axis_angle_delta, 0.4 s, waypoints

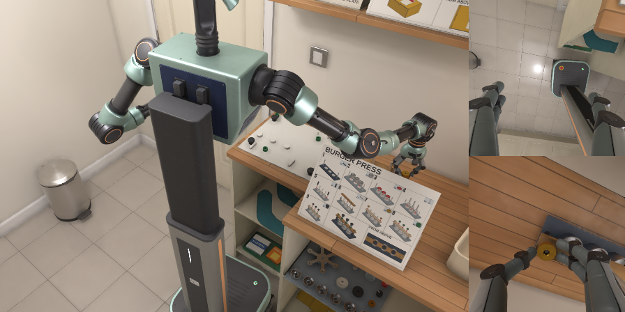R 477 -605 115, 0 0 -100, -31 95 0, 30, tips 0 -24 145, 12 23 147, -12 23 147. L 215 282 127, 0 0 -100, 0 -100 0, 126, tips 0 75 145, 12 -74 147, -12 -74 147. Base. Camera -807 -619 1203, 63 40 -66, 51 -86 -3

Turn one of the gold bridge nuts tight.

right position: 0.0 0.0 -0.1; rotation: 0.00 0.00 1.00 31.7; gripper: 2.2; thumb: 0.0 0.0 0.0; index: 0.0 -1.0 0.0; middle: 0.0 -0.5 0.0
left position: 0.0 0.0 0.0
base: 0.0 0.0 0.0
